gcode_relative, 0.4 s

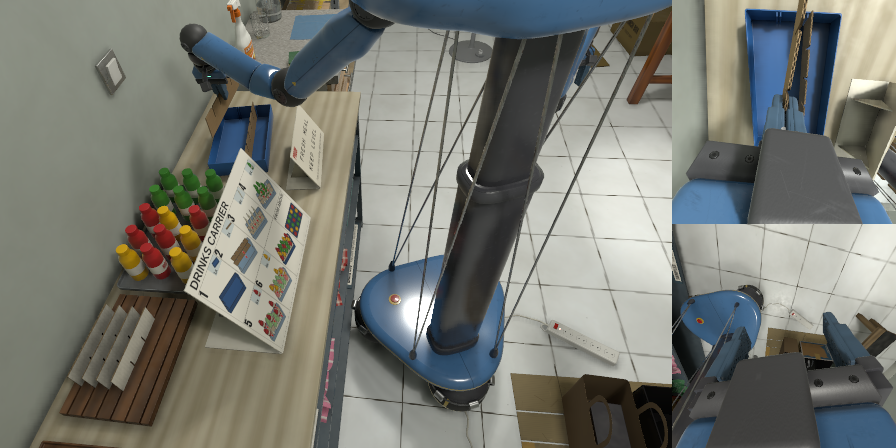R 320 -494 929, 0 0 -100, 0 -100 0, 94. L 548 581 1003, 26 -11 -96, -36 -93 1, 6. Base. Camera -722 480 1761, 64 -11 -76, -25 -97 -7

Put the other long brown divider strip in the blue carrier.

T2 G91 G1 X4.6 Y3.3 Z-68.4 A0.5 B0.7 C7.8 S0.2
M100 (base) -0.3 0.2 0.0
